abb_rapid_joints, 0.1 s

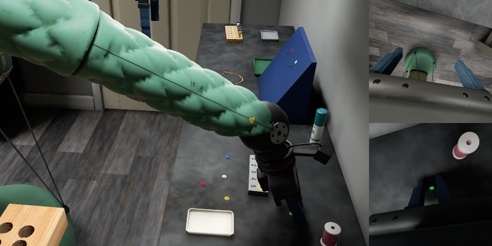R joints -64 145 32 81 104 -34 39, 988 -389 15, 42 0 -91, 0 -100 0, 24. L joints 81 24 -62 113 91 -115 88, 641 -22 245, 0 0 -100, 0 -100 0, 110. Torso joints 557. Camera 829 -963 590, -9 83 -56, 99 11 0
T_ROB_R: MoveAbsJ [-63.8,145.0,32.3,81.5,103.7,-34.1,38.9], vmax, fine, tool0;
T_ROB_R: g_MoveTo 23.6;
T_ROB_L: MoveAbsJ [81.2,23.6,-62.3,113.2,91.4,-115.4,87.8], vmax, fine, tool0;
T_ROB_L: g_MoveTo 110.0;
Set_torso [556.8];

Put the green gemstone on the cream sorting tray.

T_ROB_R: MoveAbsJ [-64.5,145.2,32.2,81.1,103.5,-33.5,39.0], vmax, fine, tool0;
T_ROB_L: MoveAbsJ [81.2,23.6,-62.3,113.1,91.4,-115.3,87.8], vmax, fine, tool0;
